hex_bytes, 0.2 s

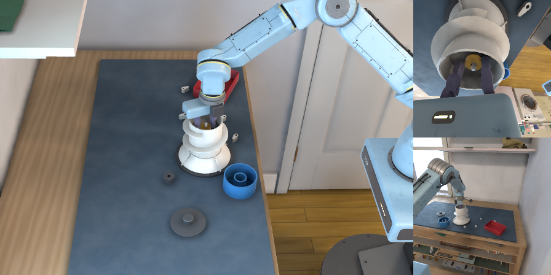R 49 1022 1131, 0 100 0, 92 0 40, 35. Base. Camera 1158, 3 69 72, 100 -4 0

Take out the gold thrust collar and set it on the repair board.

800800800800800800FFF800800800
